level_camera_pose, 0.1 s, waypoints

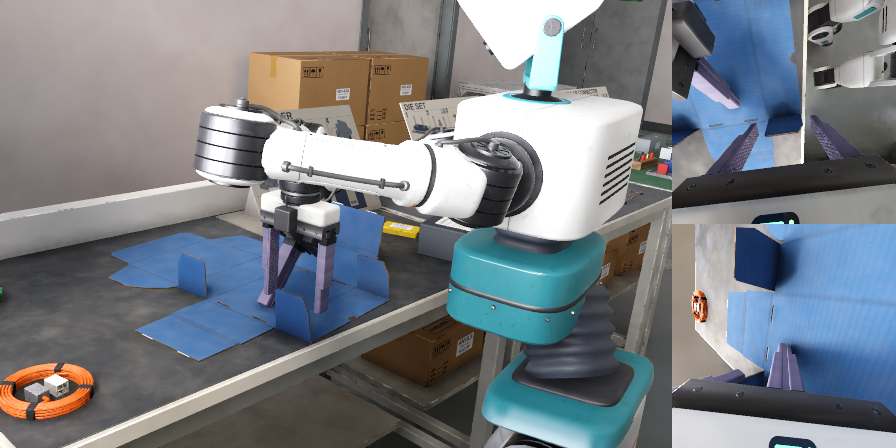R -90 534 1197, -36 79 -49, 46 61 64, 0. L -35 477 1092, 0 100 0, 81 0 -59, 97. Base. Camera 1350, 2 30 95, 100 -7 0
R478634549464579451546561564000 L491619523500600500581500441097 B500500500

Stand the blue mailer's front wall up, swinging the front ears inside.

R478638550466582454548558566000 L491626523500600500581500441098
